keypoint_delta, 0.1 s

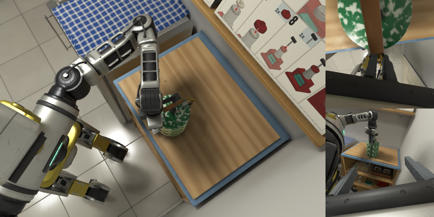R -361 742 -168, 72 14 68, 68 -37 -63, 110. L -36 870 249, 0 100 0, 21 0 -98, 13. Base. Camera 1055, 0 95 32, 100 0 0

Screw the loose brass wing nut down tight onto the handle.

R500500500 L500500500487500512513500488 B500500500
